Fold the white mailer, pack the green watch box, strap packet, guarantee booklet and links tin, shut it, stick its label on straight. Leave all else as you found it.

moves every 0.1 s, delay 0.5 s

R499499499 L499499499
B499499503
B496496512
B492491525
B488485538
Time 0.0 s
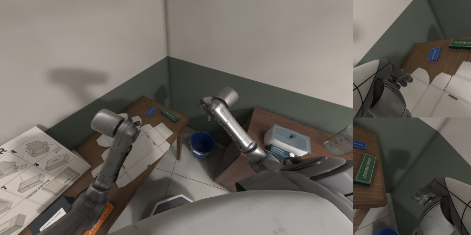C550 R543638375500600500470500596104t509490633i525612635m507613635r489613631e597633292 L440630338500600500530500404104t509510633i525388635m506387635r489387631e420640257 E483550

B484481549
B481477560
B479475568
R500499499 L500500499 B477472574
B476470578
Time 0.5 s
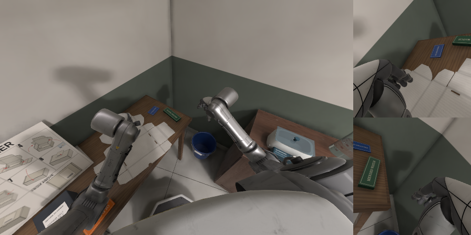C550 R543638375500600500470500596104t509490633i525612635m507613635r489613631e597633291 L440630338500600500530500404104t509510633i525388635m506387635r489387631e421640256 E483550

B475469580
B475470580
L500499499 B476471577
B478472573
B480474567
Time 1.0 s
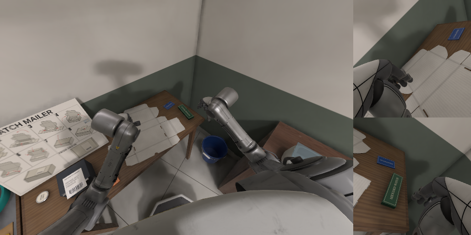C550 R543638375500600500470500596104t509490633i525612635m507613635r489613631e597632290 L440630338500600500530500404104t509510633i525388635m506387635r489387631e420640260 E483550

B482478558
B485482548
B488487536
B492492523
B496496511
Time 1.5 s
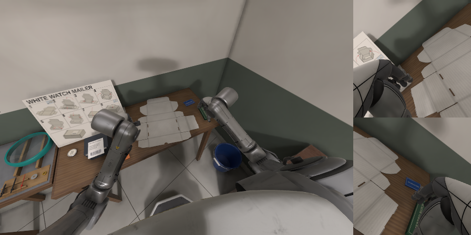C550 R543638375500600500470500596104t509490633i525612635m507613635r489613631e596633292 L440630338500600500530500404104t509510633i525388635m506387635r489387631e420640257 E483550

hold
hold
hold
hold
hold
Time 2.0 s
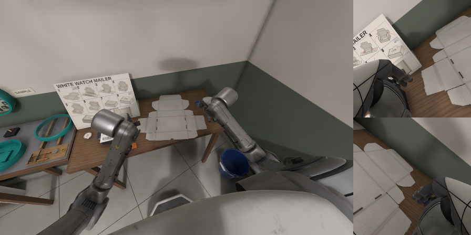C550 R542638375500600500470500596104t509490633i525612635m507613635r489613631e596633292 L440630338500600500530500404104t509510633i525388635m506387635r489387631e420640257 E483550

hold
R499500499e499495497 L499500499e499495495
R499499499e499492496 Le499492493
Re499493496
hold
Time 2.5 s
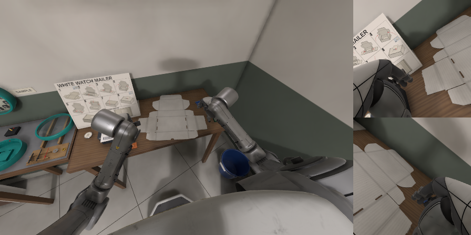C550 R543638375500600500470500596104t509490633i525612635m507613635r489613631e597633292 L440630338500600500530500404104t509510633i525388635m506387635r489387631e420640257 E483550

hold
R497499498500499500500 L498499498500501500500
R486495489500492500500 L490499492500508500500
R474492479500484500500 L480499486500516500500
R467490473500479500500 L474499482501521500500
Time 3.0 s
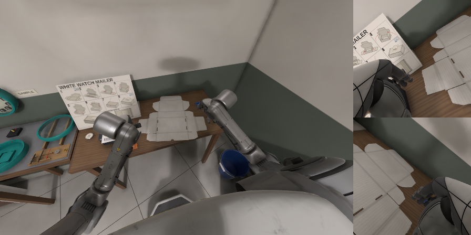C550 R543641375500600500470500596104t509490633i525612635m507613635r489613631e597633290 L440634338500600500530500404104t509510633i525388635m506387635r489387631e420641254 E483550

R466490472500478500500 L474499481501521499500
R466490473500478500500 L475500482500521499500
R467490474500479500500 L476500483500521500500
R470491477500481500500 L477500485500519500500
R474493479499484501500 L480499486500516499500
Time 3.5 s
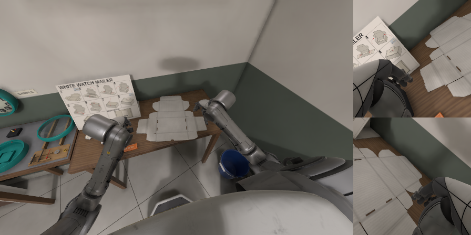C550 R534639368500600500453500588104t509490633i525612635m507613635r489613631e597633291 L434633333499600500511500401104t509510633i525388635m506387635r489387631e411640248 E483550

R482494485499488501500 L486499489500511499500
R489496490499492501500 L491499493500507500500
R495498495
R499499498500499500500
L501499499
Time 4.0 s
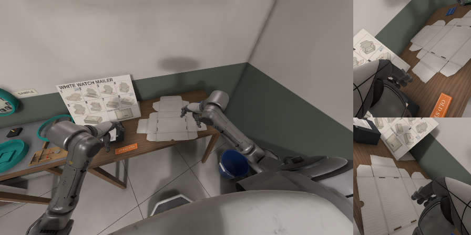C550 R518635356501600500426500567104t509490633i525612635m507613635r489613631e596631296 L422634326500600500476500403104t509510633i525388635m506387635r489387631e396636235 E483550

hold
R500499499
hold
R500499499
R500498498 L500499498
hold
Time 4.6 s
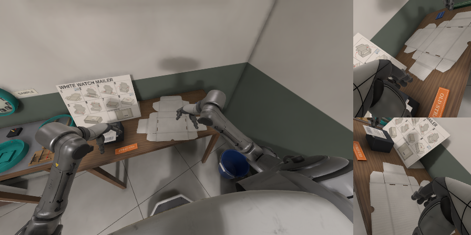C550 R515634354500600500421500561104t509490633i525612635m507613635r489613631e595631297 L420634324500600500470500405104t509510633i525388635m506387635r489387631e393635233 E483550

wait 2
E502500
E518499
E542498
E564496
E567496
E549497
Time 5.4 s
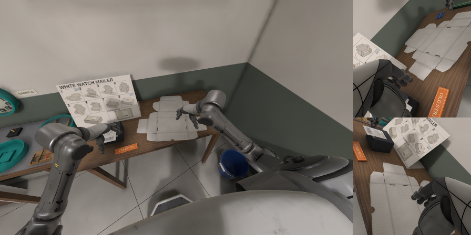C550 R515634353500600500421500561104t509490633i525612635m507613635r489613631e595631297 L420634324500600500470500405104t509510633i525388635m506387635r489387631e393635233 E483550

hold
hold
hold
hold
hold
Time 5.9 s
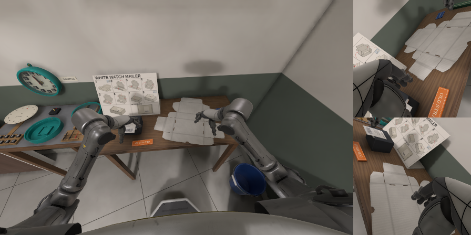C549 R543634346500600500438500578104t509490633i525612635m507613635r489613631e608631273 L444634340500600500448500415104t509510633i525388635m506387635r489387631e396635258 E497549

hold
R509506514502499502500 L514504515501505499500
R518513529503497503500 L527509530502509498500
R524517536504496503500 L534512538502511497500
R524516536504496503500e504496503 L535512538502511497500
R524515535504497503500 L534511537503511497500
R523515535505497503500 L533511536503511496500
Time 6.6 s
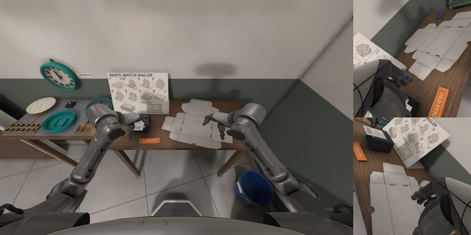C549 R550634344500600500443500582104t509490633i525612635m507613635r489613631e610631266 L450634343500600500443500418104t509510633i525388635m506387635r489387631e398635264 E500549

R523515535505497503500 L533511536503511496500
R523516535505497503500 L533511537503511496500
R523515536505497503500 L534511538504511496500e525489531
R523515535504497503500 L533511538504511497500e527487531
R521513532504497503500 L533511537503511497500e528484532
